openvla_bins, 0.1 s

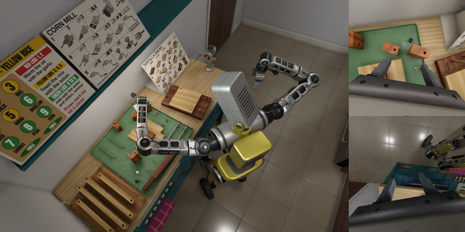R 543 -226 1295, 10 49 87, -24 86 -46, 63. L -223 -57 1357, -16 14 98, 84 -51 21, 78. Base. Camera 1279, -9 -49 -87

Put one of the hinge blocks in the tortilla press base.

128 128 128 128 128 128 146 111 129 131 123 136 130 181 128 128 128
